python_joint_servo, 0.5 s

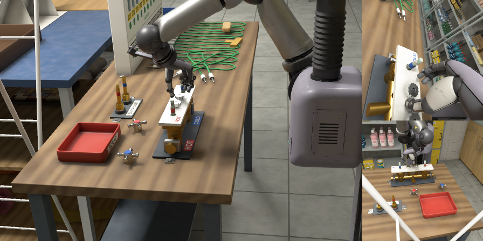R joints 154 7 19 94 -33 -97 154, 423 -171 925, 0 0 -100, -63 -78 0, 42, tips 13 13 105, 20 68 106, 5 66 105, -8 33 55. Torso joints 594. Base. Camera 168 1147 1495, 17 -88 -44, -99 -16 -6
arm.servo_j([2.688, 0.117, 0.338, 1.644, -0.576, -1.688, 2.690])
arm.gripper.move(0.042)
arm.move_thumb(0.013, 0.013, 0.105)
arm.move_index(0.020, 0.068, 0.106)
arm.move_middle(0.005, 0.066, 0.105)
arm.move_ring(-0.008, 0.033, 0.055)
torso.move(0.594)
base.move(0.000, 0.000, 0.000)

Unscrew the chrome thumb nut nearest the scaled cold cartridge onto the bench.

arm.servo_j([2.672, 0.113, 0.329, 1.667, -0.576, -1.649, 2.703])
arm.gripper.move(0.029)
arm.move_thumb(0.013, 0.021, 0.104)
arm.move_index(0.019, 0.060, 0.105)
arm.move_middle(0.005, 0.062, 0.105)
arm.move_ring(-0.008, 0.034, 0.054)
